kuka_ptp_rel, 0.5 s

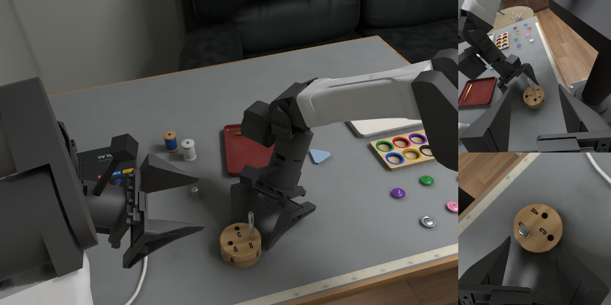R joints 30 71 47 62 59 90, 441 65 784, -27 45 -85, 87 49 -1, 75. L joints -4 37 92 72 33 56, 408 163 947, -12 -85 -51, -96 24 -16, 75. Camera 20 235 1385, 71 -23 -67, -36 -93 -5

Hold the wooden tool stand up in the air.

R: PTP_REL {A1 2.56, A2 -0.58, A3 0.93, A4 -3.27, A5 0.04, A6 3.02}
